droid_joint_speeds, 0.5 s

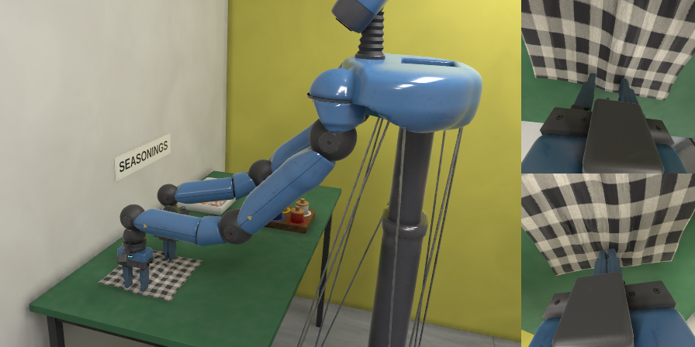R joints -22 45 38 0 -83 -67, 630 7 814, 0 0 -100, 100 -2 0, 5. L joints 0 35 57 0 -92 -91, 635 217 818, 0 0 -100, -100 2 0, 44. Torso joints 678. Base. Camera -71 1340 1614, 27 -91 -31, -96 -29 4

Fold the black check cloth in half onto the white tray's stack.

[0.00, 0.01, -0.03, 0.00, 0.01, 0.00, 0.96, 0.00, 0.01, -0.06, 0.00, 0.06, 0.00, 0.61, 0.000, 0.000, 0.000, 0.000]
